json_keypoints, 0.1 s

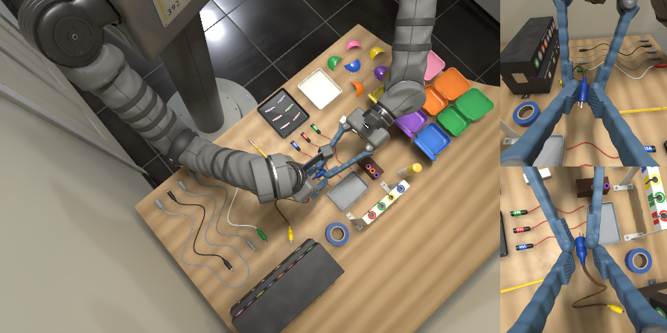R 554 -109 922, 29 42 -86, 95 -23 21, 26. L 560 -78 927, -13 -92 -37, -94 23 -24, 12. Camera 518 -312 1747, -13 15 -98, 78 62 -1
{"right": {"points": [518.4, -158.4, 1025.8, 532.0, -103.3, 917.6, 575.5, -113.8, 927.3]}, "left": {"points": [575.6, 32.8, 971.5, 544.4, -73.9, 923.6, 574.7, -81.3, 931.2]}}

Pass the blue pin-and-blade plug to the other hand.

{"right": {"points": [518.5, -158.7, 1025.8, 544.2, -106.3, 920.4, 563.4, -110.9, 924.7]}, "left": {"points": [575.7, 32.8, 971.5, 550.2, -75.3, 925.1, 569.1, -80.0, 929.8]}}
